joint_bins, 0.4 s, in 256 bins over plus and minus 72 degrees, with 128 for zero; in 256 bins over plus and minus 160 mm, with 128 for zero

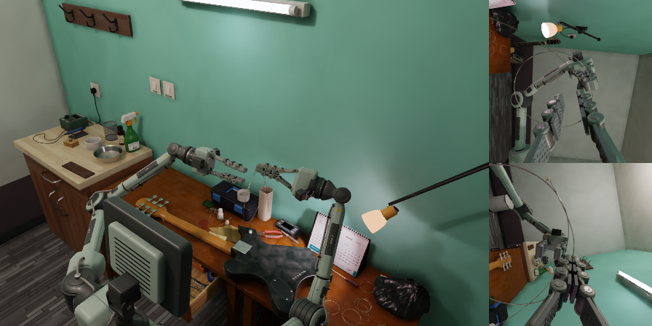R joints 80 15 -17 67 -56 85 -106, 577 -15 1238, -22 97 9, 38 0 93, 0. L joints 91 51 -56 94 -33 51 66, 553 52 1200, 12 -99 -2, 30 1 95, 23. Torso joints 235. Camera -167 -493 1788, 69 51 -52, 60 -80 3

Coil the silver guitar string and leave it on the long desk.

128 128 128 128 128 128 128 0 125 118 116 102 139 143 154 51 128
